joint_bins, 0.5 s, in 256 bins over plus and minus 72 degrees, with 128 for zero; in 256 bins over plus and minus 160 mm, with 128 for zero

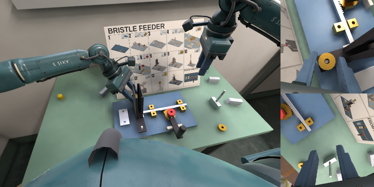R joints 81 65 -63 114 -86 109 -21, 400 -300 981, 0 0 -100, 94 -34 0, 32. L joints 83 19 -94 86 -66 64 -62, 423 -58 861, -28 -50 -82, -87 50 -1, 35. Torso joints 332. Base. Head -12 50. Camera 105 -16 1256, 63 -13 -77, -21 -98 0

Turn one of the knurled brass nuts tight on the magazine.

128 128 128 128 128 128 128 75 138 137 113 154 99 96 198 0 128 128 128 128 128 128
